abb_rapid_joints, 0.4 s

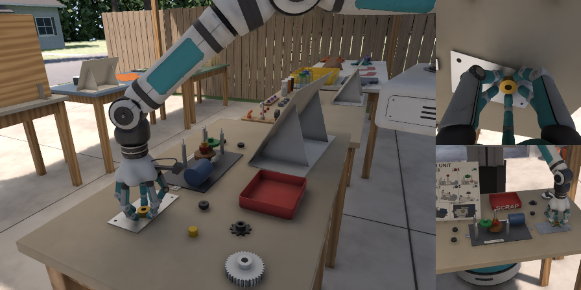R joints -38 75 55 0 50 -30, 601 428 20, 0 0 -100, 37 93 0, 40, tips 0 -28 146, 26 -8 146, 16 22 146, -16 22 146, -26 -9 146. Torso joints 832. Camera 44 775 438, 61 -70 -37, -76 -65 -3
MoveAbsJ [-38.3,74.9,54.9,-0.1,50.0,-29.9], vmax, fine, tool0;
g_MoveTo 39.6;
Set_thumb [0.0,-28.3,146.0];
Set_index [25.9,-8.4,145.5];
Set_middle [16.2,22.2,146.1];
Set_ring [-16.2,22.4,146.0];
Set_little [-26.2,-8.5,145.8];
Set_torso [831.9];

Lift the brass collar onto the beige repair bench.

MoveAbsJ [-38.3,73.3,56.2,-0.1,50.3,-29.9], vmax, fine, tool0;
g_MoveTo 40.2;
Set_thumb [0.0,-26.8,146.8];
Set_index [27.1,-8.8,145.5];
Set_middle [16.8,23.4,146.2];
Set_ring [-16.7,22.6,146.2];
Set_little [-25.7,-8.4,146.6];
